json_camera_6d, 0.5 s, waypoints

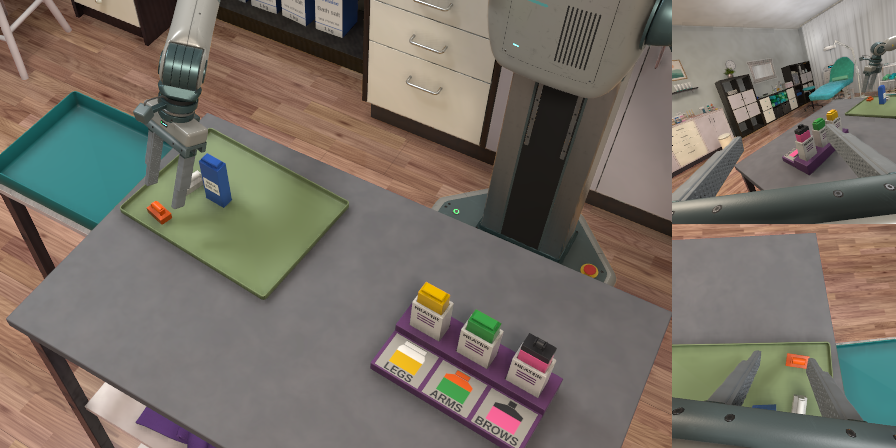R -322 -64 1514, -24 78 57, -71 -55 44, 71. L 570 98 1185, -95 28 -12, -28 -67 69, 128. Base. Camera 1243, -1 -62 -78
{"right": {"position": [-0.322, -0.064, 1.514], "rotation": [-0.661, 0.302, -0.687, -0.711, -0.545, 0.444], "gripper": 0.071}, "left": {"position": [0.570, 0.098, 1.185], "rotation": [-0.112, -0.691, -0.714, -0.285, -0.666, 0.689], "gripper": 0.128}, "base": [0.000, 0.000, 0.000]}

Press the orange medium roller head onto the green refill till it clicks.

{"right": {"position": [-0.351, -0.061, 1.545], "rotation": [-0.662, 0.298, -0.688, -0.708, -0.549, 0.444], "gripper": 0.071}, "left": {"position": [0.570, 0.098, 1.185], "rotation": [-0.112, -0.692, -0.713, -0.285, -0.665, 0.690], "gripper": 0.128}, "base": [0.000, -0.001, 0.000]}
